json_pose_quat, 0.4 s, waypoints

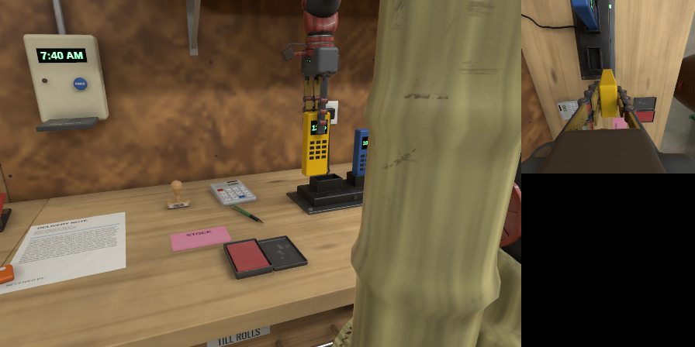R 628 -111 227, -1 0 -100, -100 -1 1, 28. Camera -106 278 373, 90 -30 -31, -32 -95 -1
{"arm": {"position": [0.628, -0.111, 0.227], "rotation": [0.003, 0.711, -0.703, -0.003], "gripper": 0.028}}

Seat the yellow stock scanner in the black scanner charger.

{"arm": {"position": [0.670, -0.173, 0.220], "rotation": [0.003, 0.706, -0.708, 0.001], "gripper": 0.000}}
